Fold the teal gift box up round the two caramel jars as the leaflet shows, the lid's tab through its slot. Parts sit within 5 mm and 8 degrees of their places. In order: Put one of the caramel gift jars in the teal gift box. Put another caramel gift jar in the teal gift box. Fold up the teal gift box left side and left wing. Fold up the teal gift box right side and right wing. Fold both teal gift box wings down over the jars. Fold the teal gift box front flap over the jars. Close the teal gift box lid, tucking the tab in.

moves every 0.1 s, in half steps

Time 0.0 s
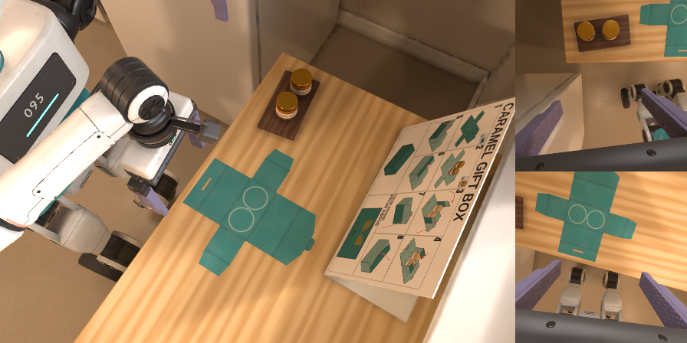C566 R461668322500600500459500409128e404616275 L485656417500600500459500409128e430607465

hold
B501500495
B504500483
B508500467
L502500496 B511499453
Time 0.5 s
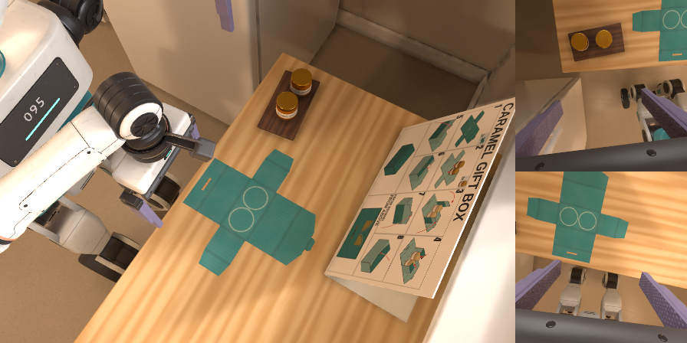C566 R460668316500600500455500411128e401616272 L489656410500600500455500411128e436607460

R501500496 B514499442
R499500496 L501500496 B516499435
B516499433
B515499435
B513500441
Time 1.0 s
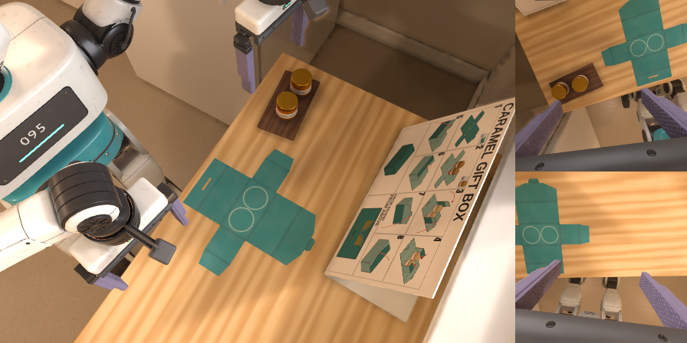C566 R450668286500600500433500426128e383616261 L504656369500600500433500426128e464607434

B511500452
B508500466
L499500504 B504499482
R501500504
hold
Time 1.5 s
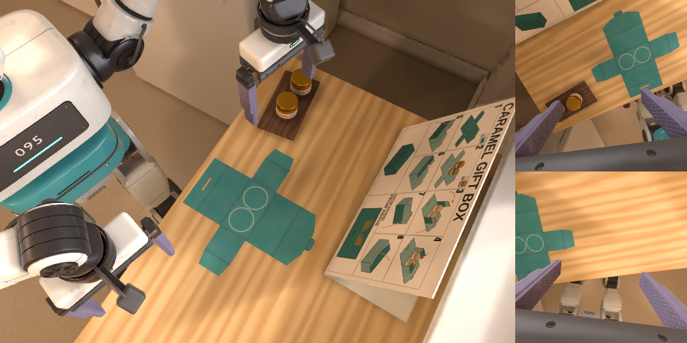C566 R445668277500600500426500432128e375616257 L506656355500600500426500432128e474607421

L500500502
hold
L500500500
hold
hold
hold
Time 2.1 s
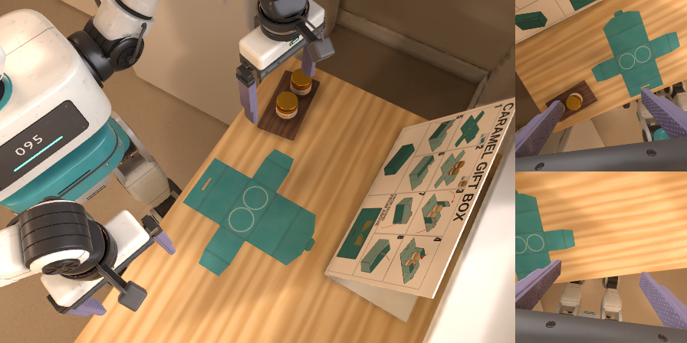C566 R446668278500600500426500432128e375616258 L506656356500600500427500432128e474607422

L502500500498500502500
L504500501494500501500
L506500501488498502500
L508502501483498504500e500520528
L512502500479498505500e500524532
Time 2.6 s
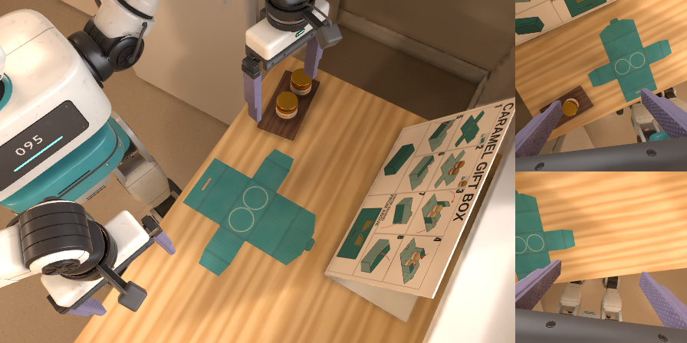C566 R446668278500600500426500432128e375616258 L507656356498599489427491432128e474610426

L512500498473498507500e505534537
L515500496469500506500e507544543
L515502494467500508500e508552543
L516502486463500509500e509560541
L517500480457500508500e511570540
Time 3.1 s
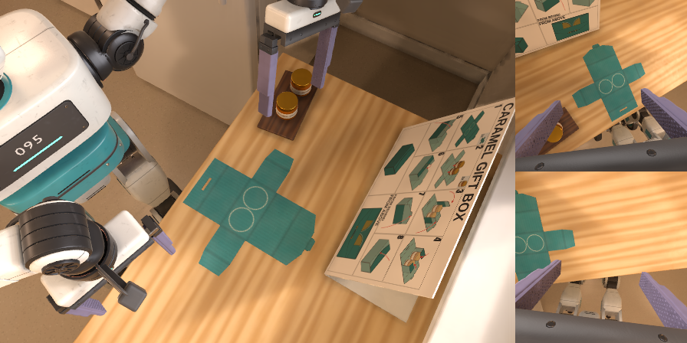C566 R445668278500600500426500432128e375616257 L512657354490590457429464439128e476623437

L515496474455502508500e514578534
L513492465452504510500e519582523
L510490455450506510500e523588513
L507484444448508509500e526594501
L502476438446510511500e530598490
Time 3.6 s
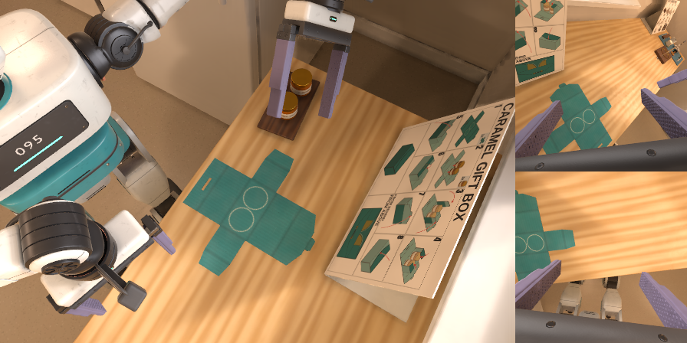C566 R446668278500600500426500432128e375616258 L514653342479558422432434469128e482647442

L495466429446512511500e533598476
L488456420446514509500e534594458
L479448413446516509500e536586440
L470442407451518508500e536578426
L460442406455520504500e533564416
